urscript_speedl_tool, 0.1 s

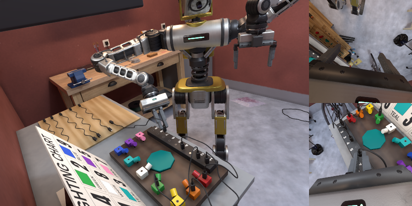R -29 419 595, 25 70 -66, -93 0 -36, 11. L 350 264 715, 0 100 0, 97 0 -23, 110. Base. Camera 524, -7 47 88, 99 15 0

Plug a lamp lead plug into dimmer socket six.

speedl(in_tool([-0.015, -0.018, 0.087, 0.00, 0.00, 0.00]), a=5) # right
rq_move(255) # right
speedl(in_tool([0.000, 0.000, 0.000, 0.00, 0.00, 0.00]), a=5) # left
rq_move(0) # left
set_base([0.000, 0.000, 0.00])
